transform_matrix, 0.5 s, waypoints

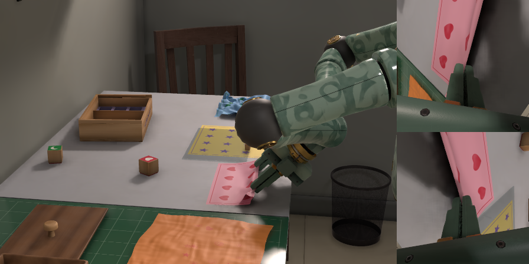R 477 7 28, 68 19 -71, 68 20 71, 2. L 437 136 28, 68 18 -71, -68 -22 -70, 2. Base. Camera -43 1454 650, 41 -85 -33, -90 -43 0
right matrix: -0.275 0.680 0.679 0.477 0.961 0.195 0.194 0.007 0.000 0.706 -0.708 0.028; gripper: 0.002
left matrix: 0.280 -0.680 0.678 0.437 -0.960 -0.216 0.181 0.136 0.023 -0.701 -0.713 0.028; gripper: 0.002
base: 0.000 0.000 0.000

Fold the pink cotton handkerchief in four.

right matrix: -0.276 0.681 0.678 0.473 0.961 0.197 0.193 0.006 -0.002 0.705 -0.709 0.021; gripper: 0.005
left matrix: 0.281 -0.682 0.676 0.433 -0.960 -0.215 0.182 0.135 0.022 -0.699 -0.715 0.020; gripper: 0.005
